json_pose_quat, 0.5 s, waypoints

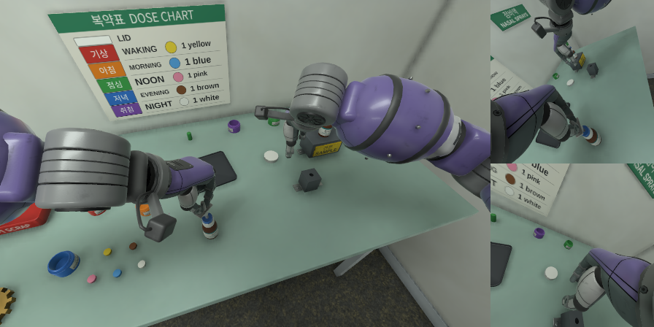R 493 -231 975, 0 -1 -100, 91 -42 0, 17, tips 15 24 125, 15 69 126, 7 43 74, -10 41 66. L 383 0 977, 0 0 -100, -68 74 0, 0, tips 15 -38 124, 16 -57 125, 6 -45 63, -10 -43 56. Base. Head -16 47. Camera 160 -22 1322, 65 -19 -73, -28 -96 0
{"right": {"position": [0.493, -0.231, 0.975], "rotation": [0.004, 0.843, 0.537, -0.006], "gripper": 0.017, "thumb": [0.015, 0.024, 0.125], "index": [0.015, 0.069, 0.126], "middle": [0.007, 0.043, 0.074], "ring": [-0.010, 0.041, 0.066]}, "left": {"position": [0.383, 0.000, 0.977], "rotation": [0.001, 0.363, -0.932, 0.000], "gripper": 0.000, "thumb": [0.015, -0.038, 0.124], "index": [0.016, -0.057, 0.125], "middle": [0.006, -0.045, 0.063], "ring": [-0.010, -0.043, 0.056]}, "base": [0.000, 0.000, 0.000], "head": [-0.279, 0.825]}

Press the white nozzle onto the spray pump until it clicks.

{"right": {"middle": [0.007, 0.044, 0.073]}, "left": {"position": [0.382, -0.001, 0.969], "rotation": [-0.004, 0.359, -0.933, 0.015], "thumb": [0.017, -0.049, 0.120], "index": [0.018, -0.047, 0.122], "middle": [0.006, -0.045, 0.062], "ring": [-0.010, -0.043, 0.055]}, "head": [-0.278, 0.824]}
